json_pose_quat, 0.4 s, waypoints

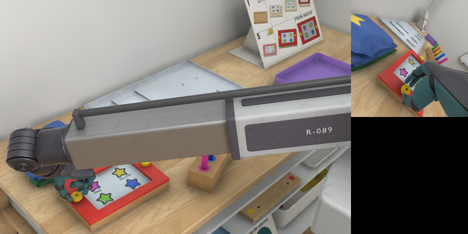R 618 401 61, -1 0 -100, 5 -100 0, 25, tips 13 26 122, 24 66 123, 6 67 123, -8 28 64, -17 31 56. Base. Camera -114 811 842, 58 -59 -56, -70 -72 3
{"arm": {"position": [0.618, 0.401, 0.061], "rotation": [0.001, 1.000, 0.027, -0.006], "gripper": 0.025, "thumb": [0.013, 0.026, 0.122], "index": [0.024, 0.066, 0.123], "middle": [0.006, 0.067, 0.123], "ring": [-0.008, 0.028, 0.064], "little": [-0.017, 0.031, 0.056]}, "base": [0.000, 0.000, 0.000]}

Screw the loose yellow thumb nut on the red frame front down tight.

{"arm": {"position": [0.617, 0.400, 0.060], "rotation": [0.001, 0.898, 0.440, -0.006], "gripper": 0.037, "thumb": [0.014, 0.021, 0.122], "index": [0.024, 0.072, 0.123], "middle": [0.006, 0.074, 0.123], "ring": [-0.009, 0.029, 0.073], "little": [-0.017, 0.032, 0.068]}}
